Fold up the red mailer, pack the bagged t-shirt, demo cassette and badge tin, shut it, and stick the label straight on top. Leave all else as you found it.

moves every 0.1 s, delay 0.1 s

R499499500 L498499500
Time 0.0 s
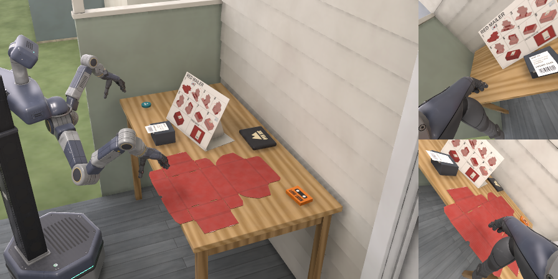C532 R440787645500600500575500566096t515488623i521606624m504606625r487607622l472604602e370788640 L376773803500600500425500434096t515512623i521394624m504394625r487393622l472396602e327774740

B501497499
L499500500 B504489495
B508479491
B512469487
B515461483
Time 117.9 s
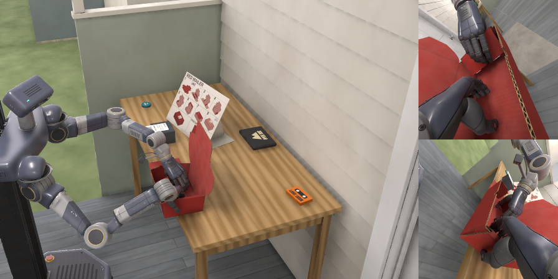C532 R467821623535593510478498598049t515528623i519594625m503591625r487585621l473586609e396806566 L464826666518598509445503583063t512490624i520413625m504411625r487410622l472409608e388777740

R500502498501500503500t500499500i500499500m500499500r500499500l499499500 L499508502t503505500i501498500l500499500
R499499501503501503500t500498500i500501500m500502500r500501500l499501500e500498499 L499506503t503506500i501497500m500499500r500499500
R499496504505501502500t500497500i500502500m500502500r500502500 L499504502t503506500
R499494505506501502500l500501500 L499503502t503507500
R499492507506501502500 L498501502t504508500i500497500
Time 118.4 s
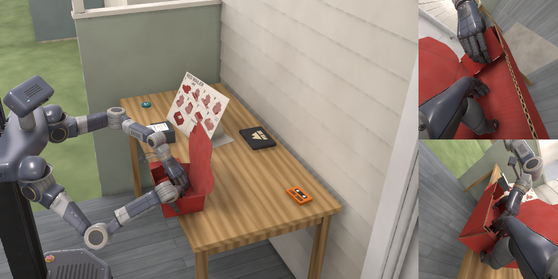C532 R466820624531594516480490597056t515524624i519597625m503594625r487587621l472587609e396806566 L464826666518598509445502583065t512491624i521411625m504410625r487409622l473409609e388776740

R499493506505501501500t500502500 L498490502t504509500
R499496504r500499500 L498473501t504506500
Rt500504499r500498500 L499460500t500500501e502481499
L498457500t499498500i500501500e503477498
Rt500504499i500499500r500499500 L498463502500496500500t499497500e502479498
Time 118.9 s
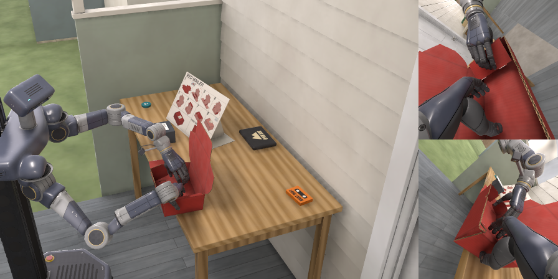C532 R467818626530593521481484597056t515524624i519597625m503594625r487586621l472587609e395807567 L464814667518598509445503583075t516499624i521409625m504410625r487409622l473409609e388772741

L497472505499490501500t499498500e499483501
L496480508497483501500e495483506
L495488511496478501500e494485507
Rt500502500 L494492513496475501500e494486506
L494493513496474502500e495484503
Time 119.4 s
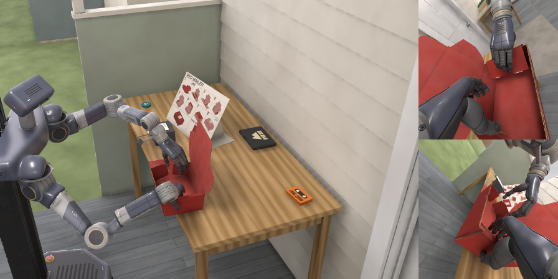C532 R466818626530593521481484597055t515525623i518597625m503594625r487586621l472587609e395807567 L462802671514599509423505564072t515497624i521410625m504410625r487409622l473409609e386761743

L495492512496474502500
L495493512496474501500
Rr501499500 L494495512496474501500
L494498513496474502500
Ri500499501 L494502512496475502500e502490494
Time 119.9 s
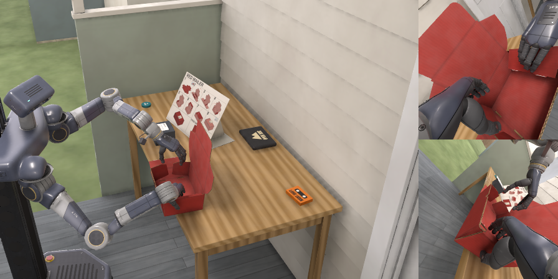C532 R466818626530593521481484597055t515525623i518597625m503594625r487586621l472587609e396807567 L459798678507600506402505519072t515497624i521410625m504410625r487409622l473409609e384753744

L494505512497475502500
L494506513497474502500
Rr500499500 L494507513496474502500
Ri501498500 L496505510497480501500
Rm500499500 L498502504499491500500
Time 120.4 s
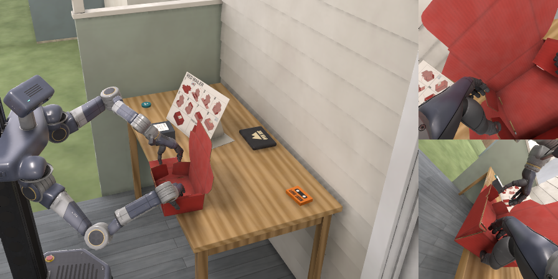C532 R467818626530593521481484597055t515525623i518597625m503594625r487586621l472587609e396807567 L456802684501600501404501471072t515497624i521410625m504410625r487409622l473409609e385751742

Rm500496500
Ri500499499m500495500r499499500
Rm500495500
Rm500495500 L499500501
R499500500i500501500m500495500r500501500
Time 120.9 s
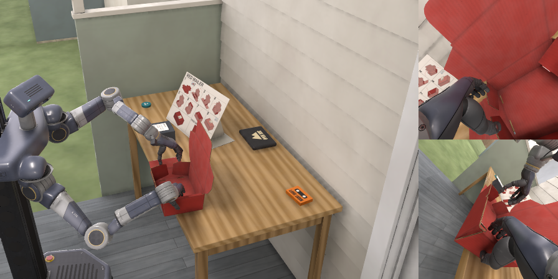C532 R466818626530593521481484597053t515525623i519595624m503591625r486585621l472587609e396807567 L456802685501600501406501467072t515497624i521410625m504410625r487409622l473409609e385751741

R498500500t500501500m500494500
Ri500499501
Ri500496501
Ri500494500m501495499
Rt501502500i500494500
